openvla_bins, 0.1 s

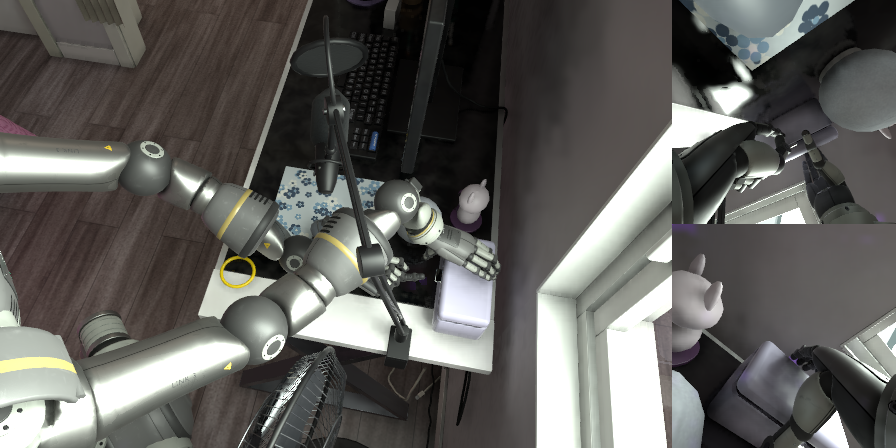R 227 71 992, 19 59 78, 94 13 -33, 81, tips 13 -21 97, 17 104 95, 3 105 96, -10 103 95, -23 98 78. L 130 70 968, 85 -25 -46, -49 -68 -55, 0, tips 28 -66 79, 24 -93 102, 4 -34 54, -8 -32 49, -19 -31 46. Camera 957, 0 -51 -86

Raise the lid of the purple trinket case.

128 128 128 128 128 128 255 127 127 128 128 128 128 128 128 128 128 128 128 128 128 128 128 128 128 128 128 128 0 128 128 128 128 128 128 128 128 128 128 128 128 128 128 128
